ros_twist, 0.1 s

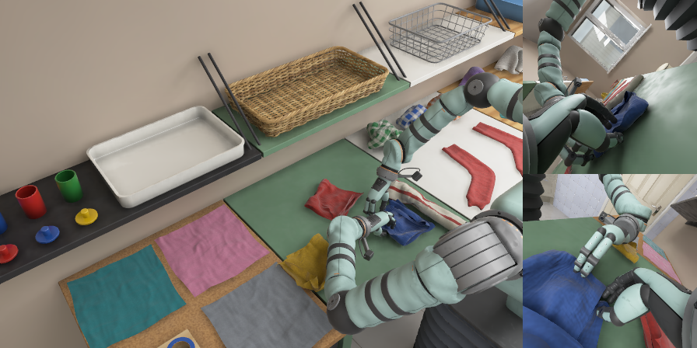R 475 -36 16, -18 0 -98, 4 100 -1, 15, tips 13 26 104, 18 53 105, 4 54 105. L 411 -8 19, 0 -54 -84, 0 84 -54, 16, tips 13 -25 104, 18 -55 105, 4 -54 105. Base. Camera -146 796 1028, 64 -42 -65, -58 -81 -4

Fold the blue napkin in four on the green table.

right_twist: {linear: {x: 0.000, y: 0.000, z: 0.000}, angular: {x: 0.00, y: 0.00, z: 0.00}}
right_gripper: {position: 0.018}
right_thumb: {thumb_x: 0.002, thumb_y: 0.012, thumb_z: -0.004}
right_index: {index_x: 0.000, index_y: 0.000, index_z: 0.000}
right_middle: {middle_x: 0.000, middle_y: 0.000, middle_z: 0.000}
left_twist: {linear: {x: 0.000, y: 0.000, z: 0.000}, angular: {x: 0.00, y: 0.00, z: 0.00}}
left_gripper: {position: 0.021}
left_thumb: {thumb_x: 0.000, thumb_y: 0.000, thumb_z: 0.000}
left_index: {index_x: 0.000, index_y: 0.000, index_z: 0.000}
left_middle: {middle_x: 0.000, middle_y: 0.000, middle_z: 0.000}
cmd_vel: {linear: {x: 0.000, y: 0.000}, angular: {z: 0.00}}
